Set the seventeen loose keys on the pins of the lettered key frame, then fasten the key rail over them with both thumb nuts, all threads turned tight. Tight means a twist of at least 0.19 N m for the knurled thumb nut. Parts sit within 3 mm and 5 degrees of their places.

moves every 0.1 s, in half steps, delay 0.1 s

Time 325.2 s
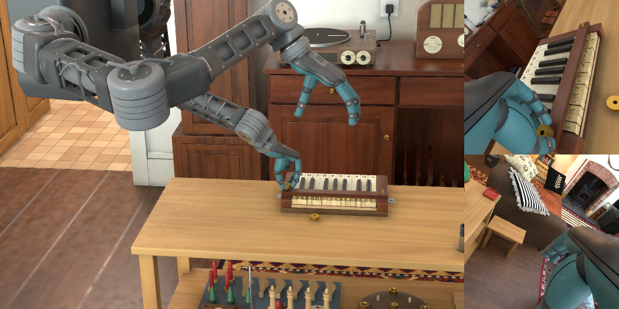C523 R542641626500600501594500466096t515488623i521606624m504606625r487607622e454609570 L529738750500600500416500445016t516470624i523440625m506438625r490457556e437668790

hold
L500500500
hold
hold
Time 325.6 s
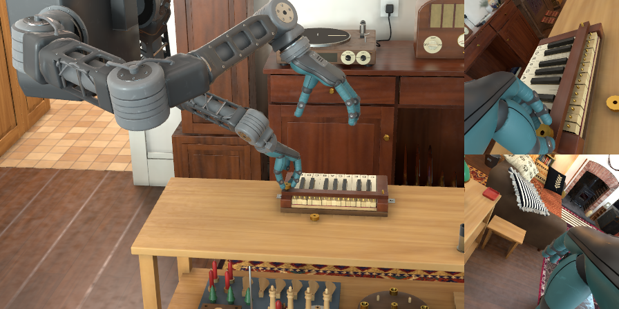C523 R542640627500600501594500466096t515488623i521606624m504606625r487607622e454609570 L529738750500600500417500445016t516470624i524440625m506438625r490457556e437668790

hold
Lt499487496i499503499
L499502502t499494499i499502500m500504499
L498504501t500501500i500499500m500499500
L498506501t500502500i500498500m500498500
Lt500504500i501495500m500495500
L498504501t500506500i500490500m500493500r500501503
Lr500502506
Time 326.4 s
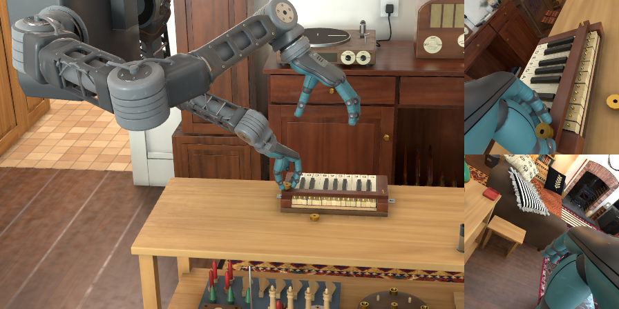C523 R542641627500600501594500466096t515488623i521606624m504606625r487607622e454609570 L529739750500600500416500445021t516473624i524438625m506435625r490457556e437668790

Lt500502500m500497500r500503507
Li500499500r500502506
Lr500500504
Lr500500503
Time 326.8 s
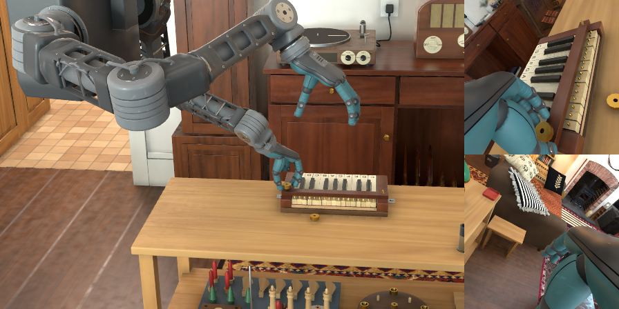C523 R542640627500600501594500466096t515488623i521606624m504606625r487607622e454609570 L528739750500600500416500445032t516477624i524429625m506430625r490460563e436668790

L498498499
Lt499500500
L480498505
L454498517
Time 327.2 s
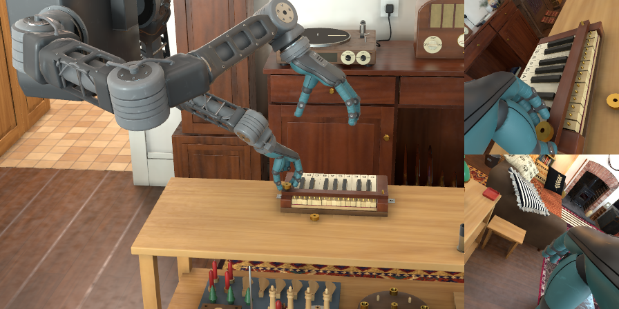C523 R542640627500600501594500466096t515488623i521606624m504606625r487607622e454609570 L528738750500600500416500445032t516477624i524430625m506430625r490460566e436667790

L455500513500498500500
L479504494499494502500i498504499
L505502472498492501500i498506499
L520500464498492499500i499506499
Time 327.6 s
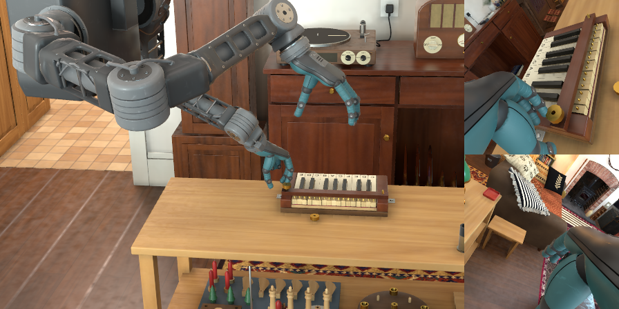C523 R542641627500600501594500466096t515488623i521606624m504606625r487607622e454609570 L522738753500600501418501443034t515477624i524425626m506430625r490460566e431666792

L521502460498492499500i501510499
L514504462499492502500i500512499
L517502461498492501500i500512499
L519502462498492501500i499509499m501508499e525518467
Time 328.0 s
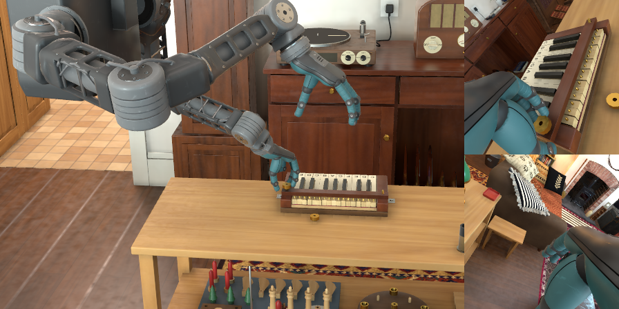C523 R542641627500600501594500466096t515488623i521606624m504606625r487607622e454609570 L526738748501600501422501438036t515477624i524427626m505423626r490460566e434670785

L526504488498490501500i500501500m501511498e528512481
L537502531500490500500i500496500m500511497
L529500555500490500500i500495501m500503499
L501498550500490500500i500496500m500498500
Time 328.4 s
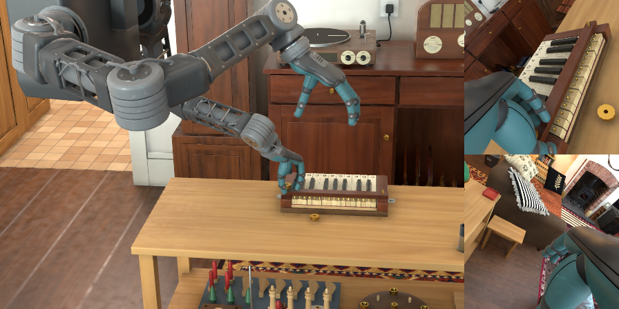C523 R542641626500600501594500466096t515488623i521606624m504606625r487607622e454609570 L532738746500600500426500433029t515477625i523434625m506432625r490460566e439673781

L474502536500490500500m500497501
L462502533502490501500
L451502520502492501500t493497499
L443502489502492501500t493493499
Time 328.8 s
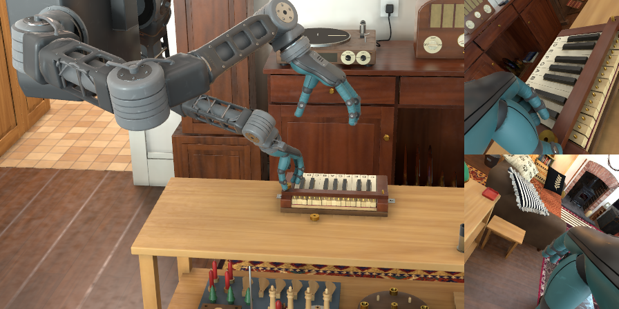C523 R542640626500600501594500466096t515488623i521606624m504606625r487607622e454609570 L529738753500600499431500428037t520482625i523430625m506430625r490460566e436671784

L457502461500490500500t498497499e478506482
L490500460500490500500t500499500
L519498474500490500500t501501500
L530500473498492499500i501505500
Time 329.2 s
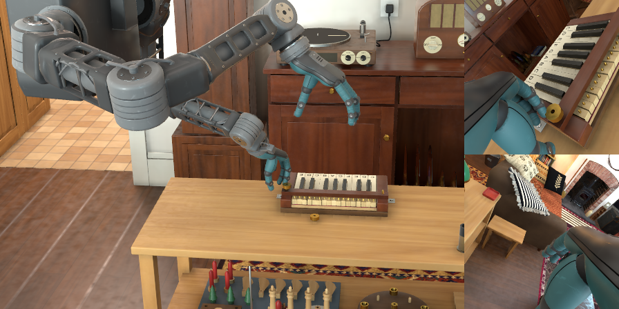C523 R542641627500600501594500466096t515488623i521606624m504606625r487607622e454609570 L521738751500600501436501423033t514476624i523425626m506430625r490460566e431672782

L532500467498492499500i501506499
L530500467498492499500i501511499
L528500466498492499500i500511498
L529500469498492499500i500509499m501507498
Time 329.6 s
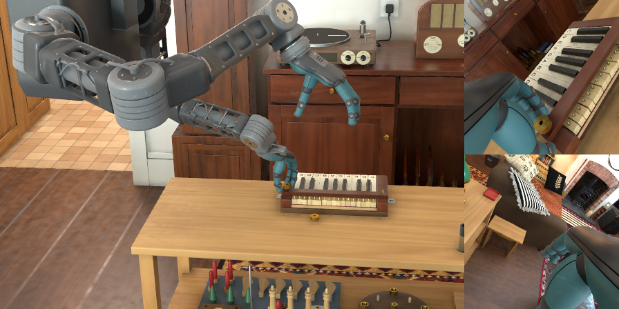C523 R542641627500600501594500466096t515488623i521606624m504606625r487607622e454609570 L527738747500600501443501418037t514477624i524426626m506423627r490460566e436675775

L530500498498492501500i500501500m501511498
L528502541499492502500i500497501m500511498
L512500561500492500500m500503499e504492524
L486500550500490500500i500497500m500499500e484492527
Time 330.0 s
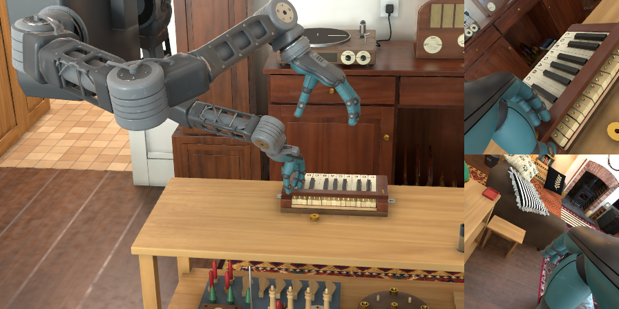C523 R542640626500600501594500466096t515488623i521606624m504606625r487607622e454609570 L533738747500600500447500415029t514477624i524433625m507432625r490460566e441677771

L466500528500490500500m500497500
L454502523500490500500t497498500i500499500
L447502504502490501500t493496499
L447502473502490501500t493493499
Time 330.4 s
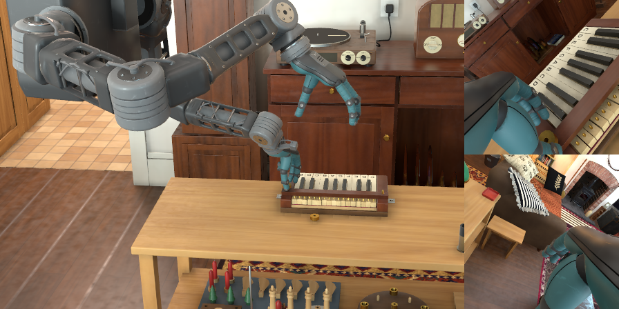C523 R542640626500600501594500466096t515488623i521606624m504606625r487607622e454609570 L528738754500600499453499412037t520482625i524430625m507430625r490460566e436676775

L470500450500492500500
L503500459500490500500t500499500
L526500480500490500500t501501501m500500501
L536500483498492499500t502501500i501506499
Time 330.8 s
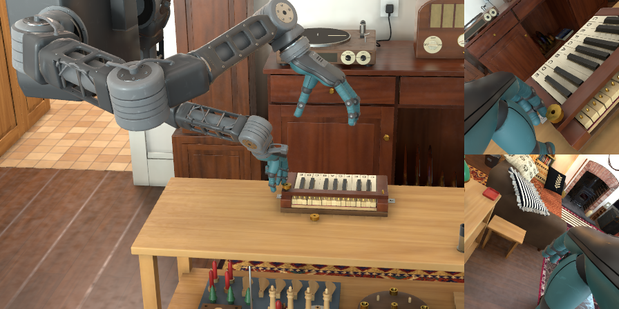C523 R542641627500600501594500466096t515488623i521606624m504606625r487607622e454609570 L521738749500600501460501408033t513476624i523425626m507430625r490460566e433677771

L539498479498492499500
L537500477498492499500i501511499e537506477
L535500476498492499500i499511499m500503499
L536500481498492499500m500508498
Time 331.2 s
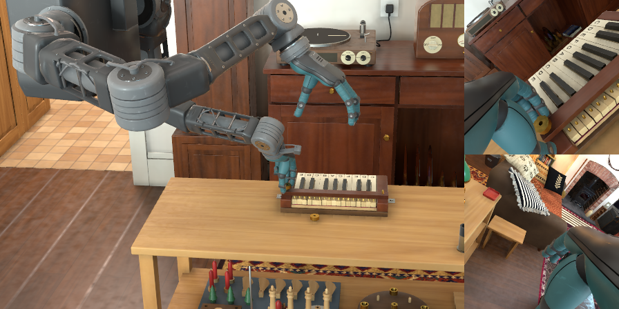C523 R542641627500600501594500466096t515488623i521606624m504606625r487607622e454609570 L528739747500600501467501406036t515477624i525428626m506423627r490460566e440679765

L527500507498492499500i499500500m500510497
L515500545500492500500i500496500m500510497
L495500563500490500500m500503499
L475500545500490500500m500499500
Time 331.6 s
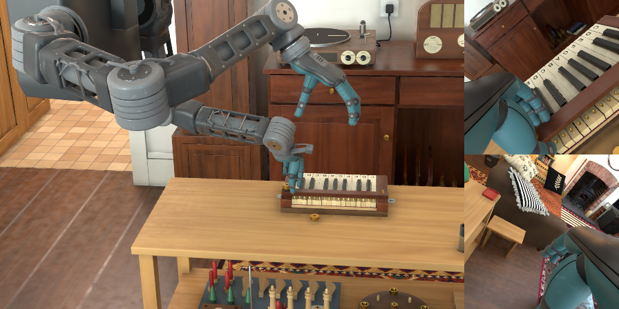C523 R542640626500600501594500466096t515488623i521606624m504606625r487607622e454609570 L533739748500600500473500404029t515477624i523432625m506431625r490460566e444679763

L460500518500490500500m500497501
L450502507502490501500t496498500
L447504488501490502500t492497500e469500498
L455502459501490502500t490493499e485504488
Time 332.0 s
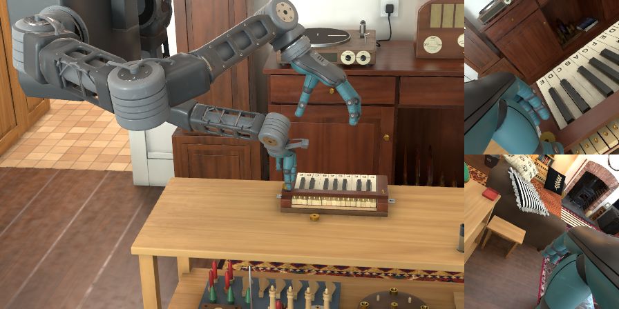C523 R542640626500600501594500466096t515488623i521606624m504606625r487607622e454609570 L528738754501600500480500402037t522483625i524430625m506430625r490460566e438679765

L483500448500494500500t496496499e507504483
L512500464t500499500e521504485
L528500489t502500500e528502489
L538500491i501505500e530504489
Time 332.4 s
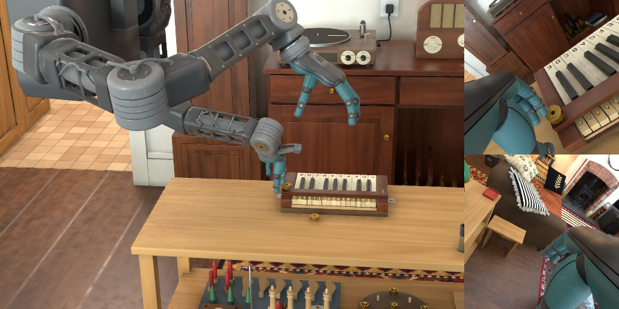C523 R542640627500600501594500466096t515488623i521606624m504606625r487607622e454609570 L522739747500600501485501401033t513476624i523426625m506430625r490460566e438679763

L541498486i501506500e532502488
L537498485i501510499
L535500485i500510498
L537500485i500507499m501508499
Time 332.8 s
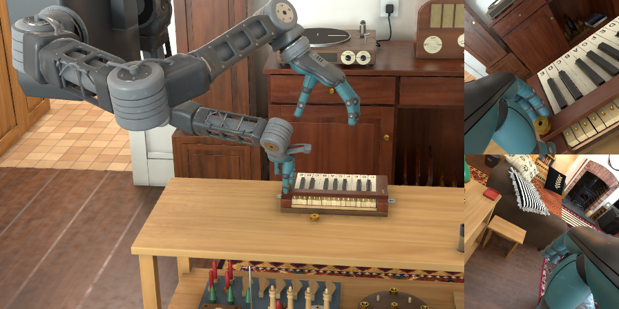C523 R542641627500600501594500466096t515488623i521606624m504606625r487607622e454609570 L528739747500600501485501401035t515476624i524428626m506423626r490460566e444680761

L527500509i499500500m500511498
L508500546i500497501m500510498
L488500561m500502499
L470500542m500498500
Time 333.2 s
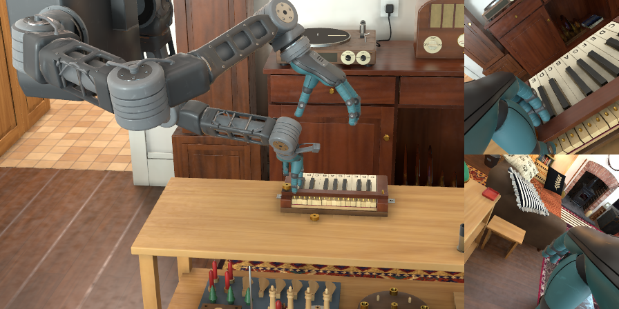C523 R542640626500600501594500466096t515488623i521606624m504606625r487607622e454609570 L534739749500600500484500401029t515476624i524432625m506432625r490460566e447679761

L459500514i500499500
L449502505e460496518
L447504488t492497500e467498508
L455504459t491493499e478504488
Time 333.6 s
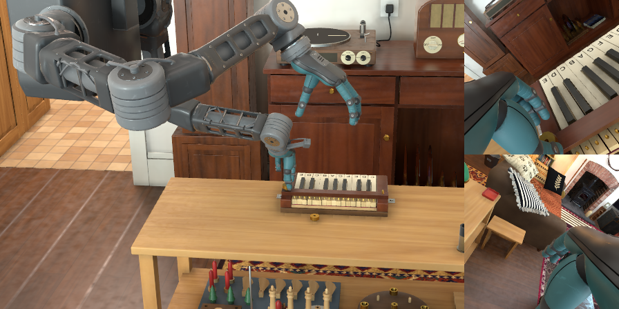C523 R542640626500600501594500466096t515488623i521606624m504606625r487607622e454609570 L527738754501600499484499401037t521482625i524430625m506430625r490460566e440679766

L485500446t497496499
L512500462t500499500
L528498489t502501500
L538498491
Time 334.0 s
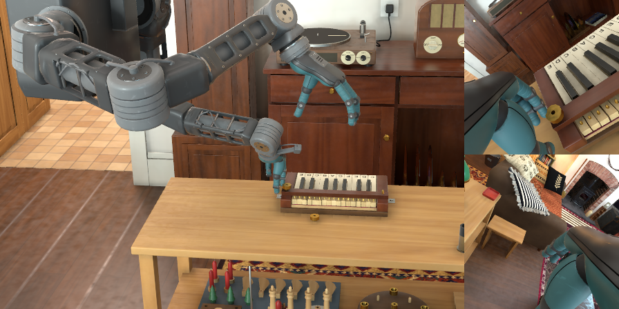C523 R542641627500600501594500466096t515488623i521606624m504606625r487607622e454609570 L522739747500600501485501401033t513476624i523426626m506430625r490460566e438680763

L543498487i501506499
L540498484i501510498
L537498485i500510498
L537500485i499507499m501507499
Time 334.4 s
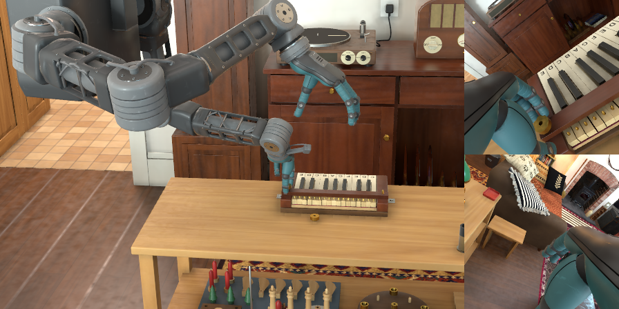C523 R542641627500600501594500466096t515488623i521606624m504606625r487607622e454609570 L528739747500600501485501401036t515477624i524427626m506423626r490460566e443680761

L528500489i500501500m501511498
Li500497501m500510498
L502500501m500502499
Lm500498500
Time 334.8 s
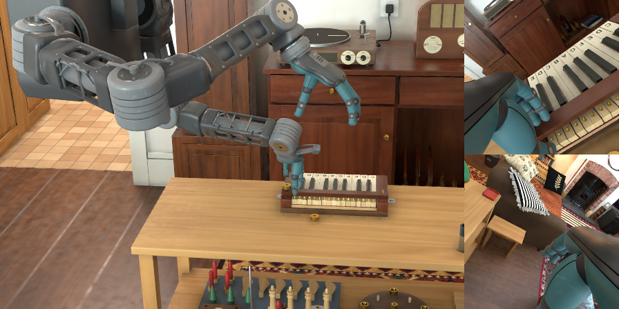C523 R542640626500600501594500466096t515488623i521606624m504606625r487607622e454609570 L534738745500600500484500401030t515477624i524432625m507432625r490460566e448680759

hold
hold
L499500533
L494500561
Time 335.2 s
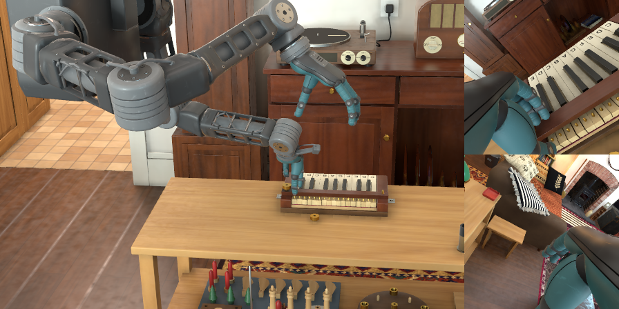C523 R542641627500600501594500466096t515488623i521606624m504606625r487607622e454609570 L534739745500600500484500401032t515477624i524430625m507430625r490460566e448680759

L478500558
L463502529e465494530
L455502506e463494523
L448502501t494498500
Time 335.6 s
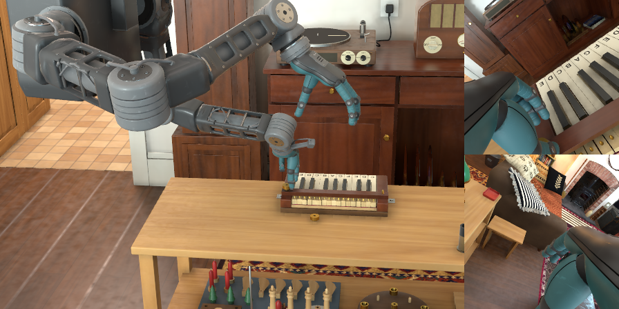C523 R542640626500600501594500466096t515488623i521606624m504606625r487607622e454609570 L531738754501600500484500401033t520478624i524430625m507430625r490460566e443679765

L449504476t490495499
L464504451t492492499
L497500449t498497500
L519498474t501500500
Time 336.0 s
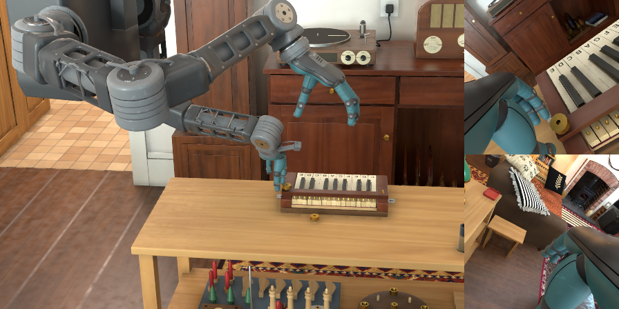C523 R542641627500600501594500466096t515488623i521606624m504606625r487607622e454609570 L522739750500600500484500401031t513476624i524430625m507430625r490460566e437679764

L533500492t502501500
L542498491t502501500i501505499
L543498485i501507499
L537498485i500510499
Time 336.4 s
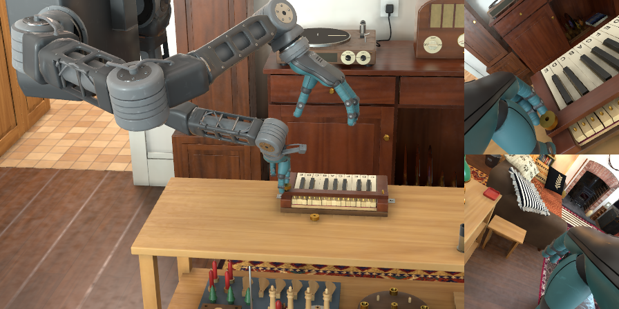C523 R542641627500600501594500466096t515488623i521606624m504606625r487607622e454609570 L526739747500600501485501401035t514476624i524423626m507429625r490460566e441680761

L535500485i499508499m500506499
L533500492m500509498
L518500524i500499500m500511498e512496518
L499500556i500497500m500508498
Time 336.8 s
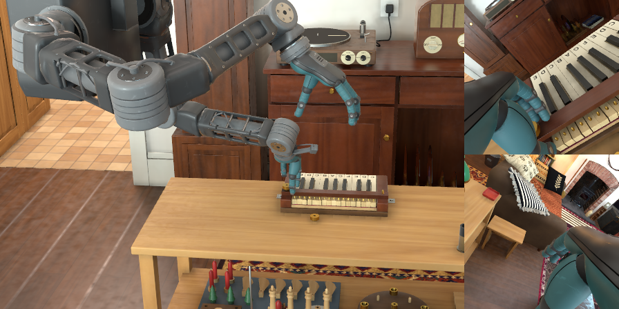C523 R542640626500600501594500466096t515488623i521606624m504606625r487607622e454609570 L533738745500600500484500401032t515477624i523433625m507426626r490460566e447680759

L481500557m500501500
L463502529m500497500
L455502506m500497501
L448502501t494498500
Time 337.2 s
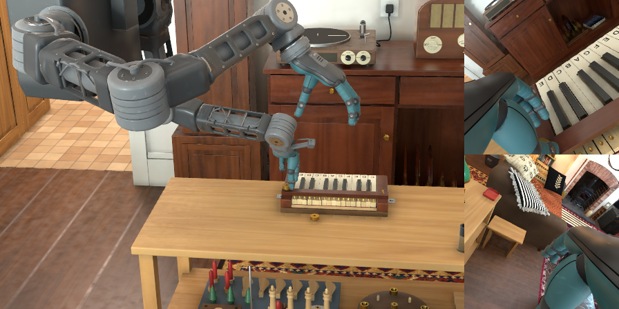C523 R542640626500600501594500466096t515488623i521606624m504606625r487607622e454609570 L531738754501600500484500401032t520478625i523430625m507432625r490460566e443679765

L450504476t491496499
L463504453t492493499
L497500451t498498500e508504479
L519498474t501500500e524504488
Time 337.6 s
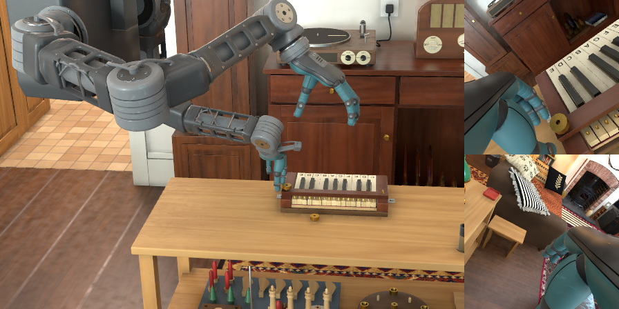C523 R542641627500600501594500466096t515488623i521606624m504606625r487607622e454609570 L522739750500600500484500401031t514477624i523430625m507430625r490460566e436679764

L533498492e532502490
L542498491
L543498487i501507500
L537498485i501510499
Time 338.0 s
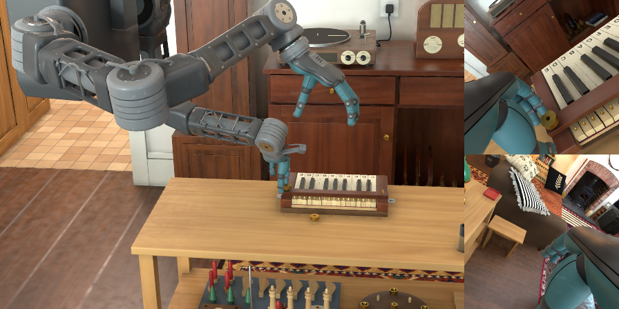C523 R542641627500600501594500466096t515488623i521606624m504606625r487607622e454609570 L526739747500600501485501401035t514477624i523422626m506430625r490460566e441680762

L537500485i500509499
L536500491m500508498
L520500524i500499500m500510497
L499500556i500497500m500507498
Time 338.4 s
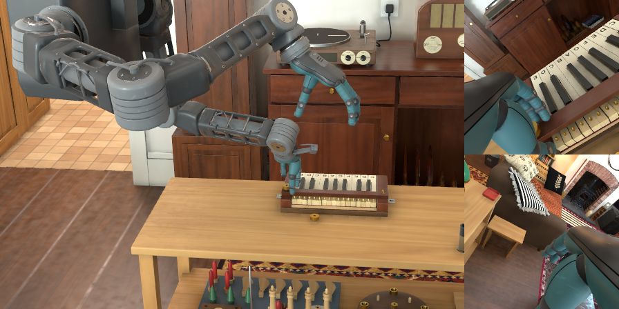C523 R542640626500600501594500466096t515488623i521606624m504606625r487607622e454609570 L533739745500600500484500401032t515477624i524433625m507426626r490460566e447680759

L479500556m500501500
L463500529m500498501
L454502508e461496521
L448504501e462496517
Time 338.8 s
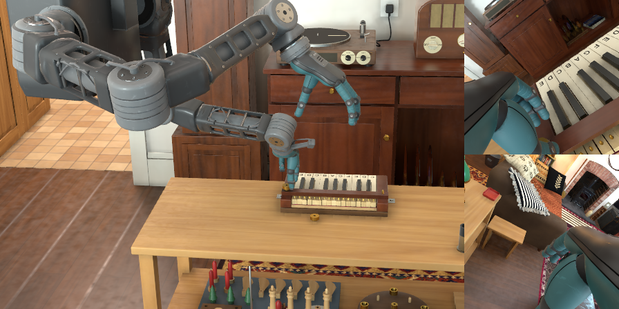C523 R542640626500600501594500466096t515488623i521606624m504606625r487607622e454609570 L531738754501600500484500401032t520478625i524430625m506431625r490460566e443679764

L450504476t491495499e471500499
L465502451t493492499
L497500449t499498500
L519500474
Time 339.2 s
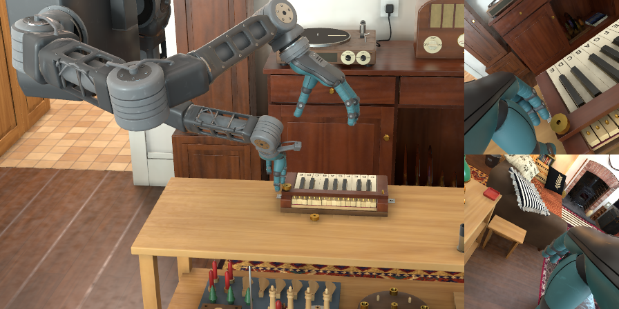C523 R542641627500600501594500466096t515488623i521606624m504606625r487607622e454609570 L521739748500600500484500401031t513476624i524429625m506430625r490460566e437679763

L533498492t502501500i500503500
L542498491i501504500
L543498487i501507500
L537498485i501510499
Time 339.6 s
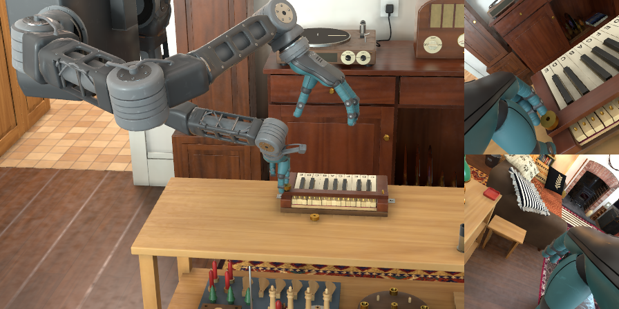C523 R542641627500600501594500466096t515488623i521606624m504606625r487607622e454609570 L526739747500600501485501401035t515476624i523422626m506429625r490460566e441680761

L537500485i500509499
L536500491m501509498
L518500524i500499500m500511497
L499500558i500497500
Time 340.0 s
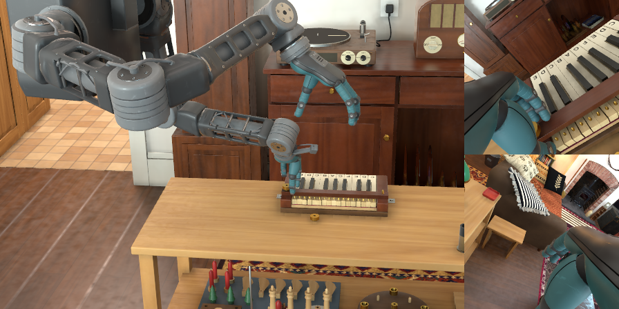C523 R542640626500600501594500466096t515488623i521606624m504606625r487607622e454609570 L533738745500600500484500401031t515476624i524433625m507426626r490460566e447680759

L479500556m499500500e475494541
L465500530i500498500m500498501
L457502507m500497501
L448504501t494498500
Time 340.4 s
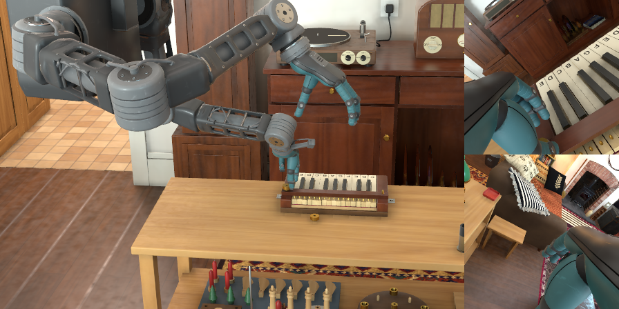C523 R542640627500600501594500466096t515488623i521606624m504606625r487607622e454609570 L531738754501600500484500401032t520478624i524430625m506431625r490460566e443679765

L449504476t491496500
L461504452t491494499
L495502451t498497500
L520500472t501500500
